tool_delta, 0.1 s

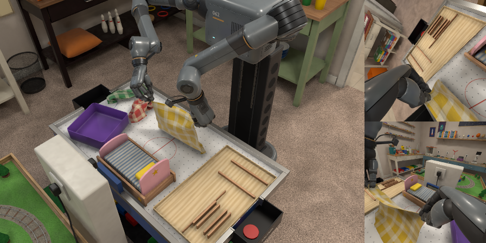R -166 876 1068, 43 86 -27, -49 -3 -87, 0, tips 15 43 122, 24 48 124, 6 51 127, -13 47 121. L 21 877 913, -16 84 52, -68 -48 55, 0, tips 16 -39 124, 24 -51 125, 6 -47 125, -13 -47 121. Base. Camera 1070, -3 69 72, 100 4 0

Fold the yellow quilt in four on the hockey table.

R513483488508507495500t505520491i499487495m500490495r500500500 L471507490499496496500t504476490i499516493m500507496r500500500 B500500500
